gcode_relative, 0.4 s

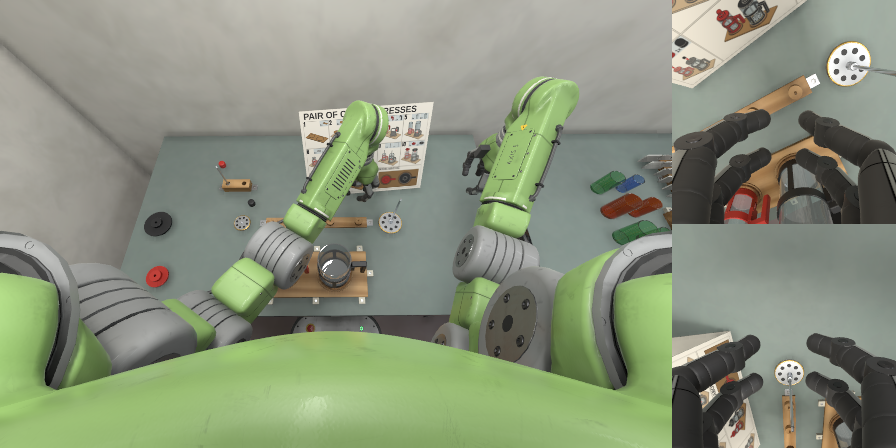R 484 -374 261, 0 1 -100, -100 0 0, 37, tips 18 -27 146, 18 27 146, -18 27 146, -18 -27 146. L 490 -61 204, 0 -1 -100, -49 -87 1, 22, tips 18 19 147, 18 -19 147, -18 -19 147, -18 19 147. Base. Head 0 66. Camera 93 -1 856, 40 0 -91, 0 -100 0

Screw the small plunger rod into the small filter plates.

T1 G91 G1 X0.0 Y0.0 Z0.0 A0.0 B0.0 C0.0 S37.0
T2 G91 G1 X27.6 Y102.1 Z-8.9 A0.0 B-0.1 C13.9 S21.8
